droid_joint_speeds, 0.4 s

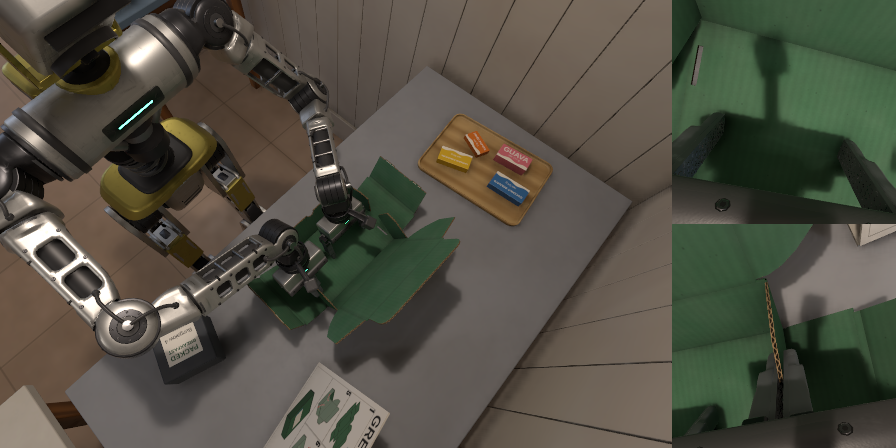R joints 73 11 -103 89 47 -75 96, 471 1 59, 43 -5 -90, -11 -99 0, 2. L joints 25 29 -43 101 29 -87 36, 445 161 17, 26 -3 -96, -11 -99 0, 105. Torso joints 468. Base. Camera 626 -119 926, -23 30 -92, 79 61 0

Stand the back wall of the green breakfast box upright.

[-0.09, -0.01, 0.03, -0.06, 0.14, 0.03, -0.07, 1.00, 0.00, 0.00, 0.00, 0.00, 0.00, 0.00, 0.00, 0.04, 0.000, 0.000, 0.000, 0.000]
